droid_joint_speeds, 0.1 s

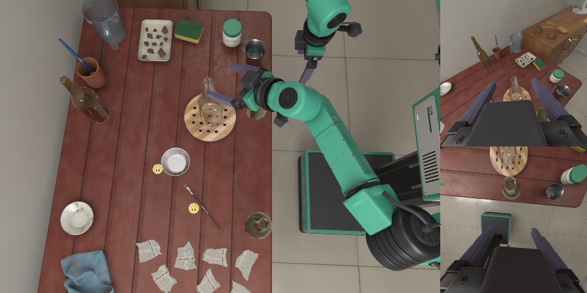R joints -27 132 28 100 -55 79 -153, 413 -219 293, 0 0 -100, 0 -100 0, 80. L joints 115 10 -111 86 72 -38 59, 618 -137 353, 64 -46 -61, -59 -81 0, 80. Torso joints 724. Camera 605 219 1080, 2 -26 -97, -100 -4 -1

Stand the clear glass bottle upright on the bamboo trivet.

[0.00, 0.00, 0.00, 0.00, 0.00, 0.00, 0.00, 0.00, 0.00, 0.00, 0.00, 0.00, 0.00, 0.00, 0.00, 0.00, 0.000]
